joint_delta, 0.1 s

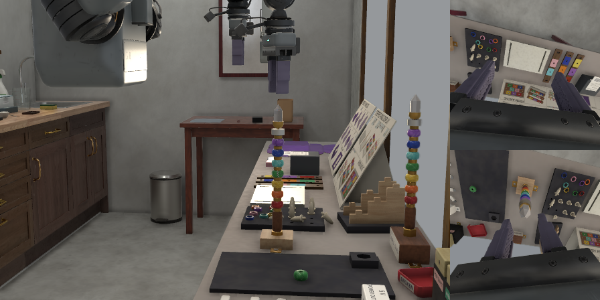R joints 122 7 -106 102 -72 29 166, 415 20 1174, 0 0 -100, -32 95 0, 42. L joints 17 131 -8 130 -71 37 127, 295 445 1233, 0 0 -100, 0 100 0, 94. Torso joints 655. Base. Camera 409 -1334 1242, -9 98 -15, 100 9 0

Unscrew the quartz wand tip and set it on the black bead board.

R497500499501501497499500 B500500500
